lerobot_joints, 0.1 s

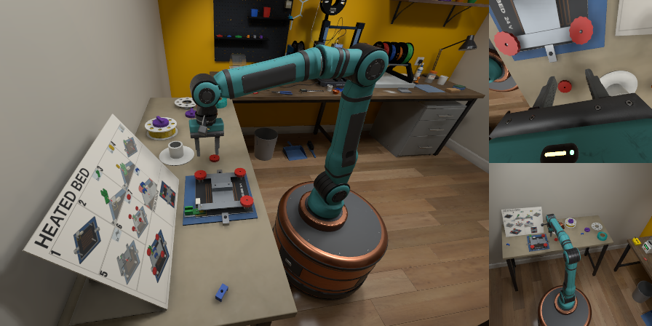R joints -24 2 100 0 78 91, 626 252 88, 0 1 -100, 92 38 0, 55. Camera 424 906 563, 8 -79 -61, -99 -14 6
{"j1.pos": -23.9, "j2.pos": 2.3, "j3.pos": 99.5, "j4.pos": 0.3, "j5.pos": 77.8, "j6.pos": 91.5, "grip.pos": 50}

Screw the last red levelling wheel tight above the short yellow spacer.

{"j1.pos": -19.8, "j2.pos": 0.2, "j3.pos": 102.2, "j4.pos": -0.1, "j5.pos": 77.4, "j6.pos": 69.5, "grip.pos": 50}
